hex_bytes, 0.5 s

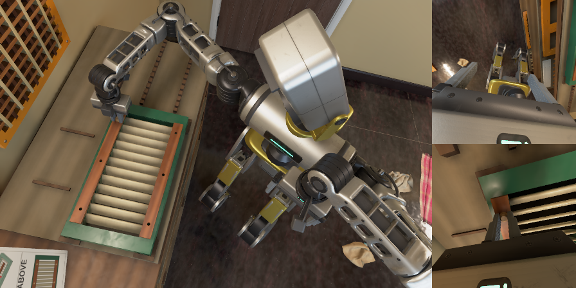R -237 869 524, 0 100 0, 98 0 -19, 16. L 262 665 185, 0 100 0, -76 0 66, 110. Base. Camera 950, 11 89 45, 99 -12 0

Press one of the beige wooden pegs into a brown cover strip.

7FD8007D4800800800FF9800800800800800800000800800800
